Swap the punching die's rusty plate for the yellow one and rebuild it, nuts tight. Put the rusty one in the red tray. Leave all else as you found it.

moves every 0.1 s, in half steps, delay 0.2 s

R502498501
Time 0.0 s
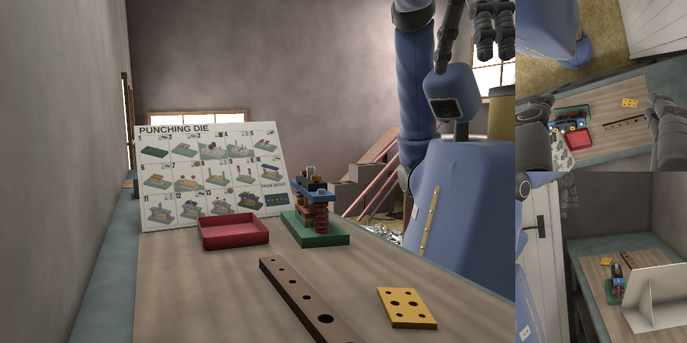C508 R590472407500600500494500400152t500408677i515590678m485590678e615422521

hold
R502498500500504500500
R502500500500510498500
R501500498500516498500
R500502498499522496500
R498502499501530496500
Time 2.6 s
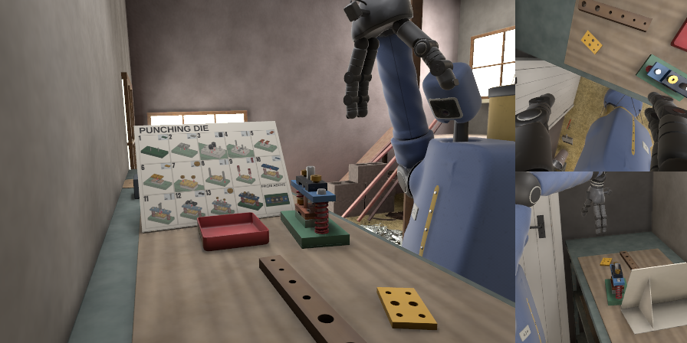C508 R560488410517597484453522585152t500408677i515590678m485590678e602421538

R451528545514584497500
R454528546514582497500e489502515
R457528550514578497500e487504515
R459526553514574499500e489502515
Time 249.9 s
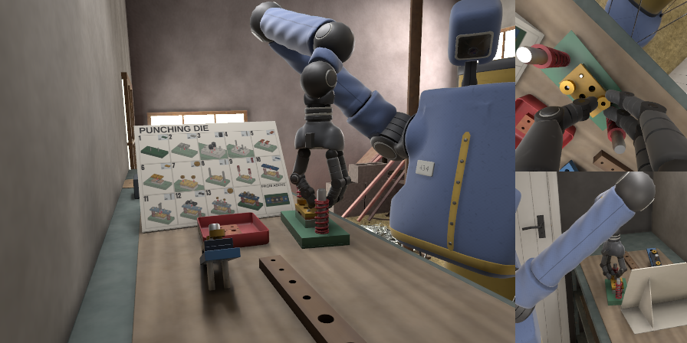C508 R534542445500600500581500441009t500484676i515516677m485515677e513420547

R503494497500494500500t500497500i500504500m500503500e504496501
R503494497500456500500t500496500i500505500m500505500e510490500
R501496498500424502500t500495499i500505500m500506500
R501498498500408502500t500495500m500505501e512488499
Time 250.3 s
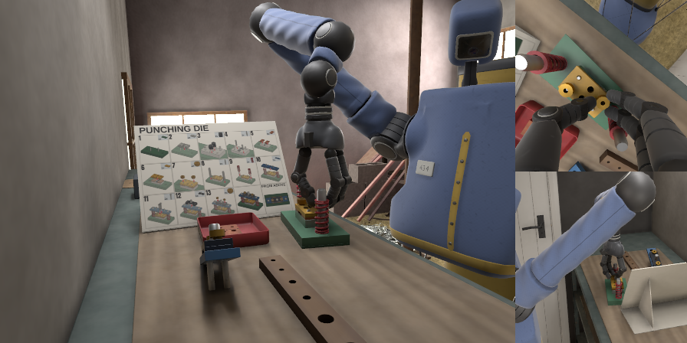C508 R534542445500600500577500436015t500480676i515519678m485517677e513420547

R501498498500402500500t500497500
R503498497500400500500e515484501
R503498497500400500500t500501500i500498500m500498500
R503498495498400500500t500509500i500496500m500495500e514486497
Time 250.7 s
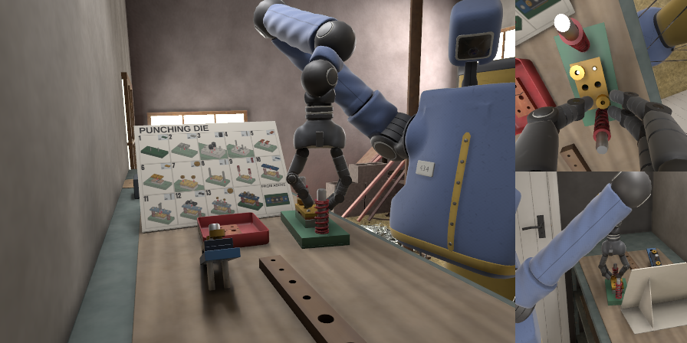C508 R534542444500600500600500493026t500475676i515523678m485523678e516417547

R503500497498404500500
R504500499500434500500t500504500i500496500m500495500
R504502499t500503500i500496500m500495500
R502500500500516500500t500499500i500496500
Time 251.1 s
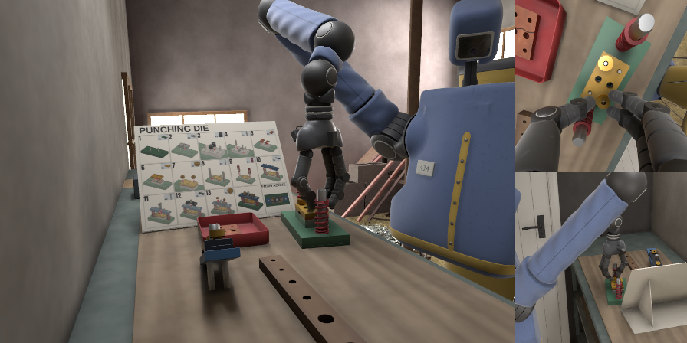C508 R534542444500600500579500561017t500481676i515521678m485520678e519413546

R502500500500548502500t500502500i500499500m500499500e493508504
R500498500500574502500t500513495i500492497m500491496
R502498500500590500500t500523489i500485493m500483492e484516504
R502498501500598500500t500523489i500483493m500481492
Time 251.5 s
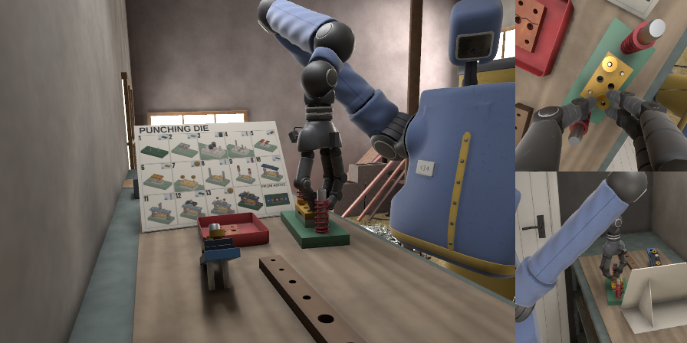C508 R534542444500600500582500558013t500481677i515517678m485517678e519414546

R502496501500602500500e481518505
R504496501500600500500t500520490i500485494m500483493
R504496501500598500500t500520491m500484494e485516506
R504496501500584500500t500512495i500492497m500491497
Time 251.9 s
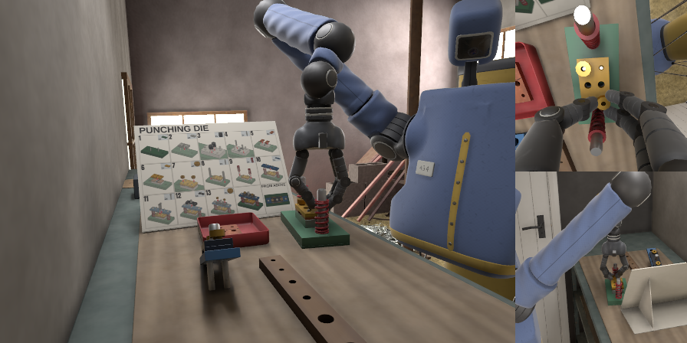C508 R533543444500600500600500492009t500484676i515516677m485515677e516417546

R504496499500556500500t500501500i500499500m500499500
R504496499500532500500t500499500i500501500m500501500
R504494499t500498500i500503500m500503500
R503494497500486500500t500497499i500504499m500504499e504494501
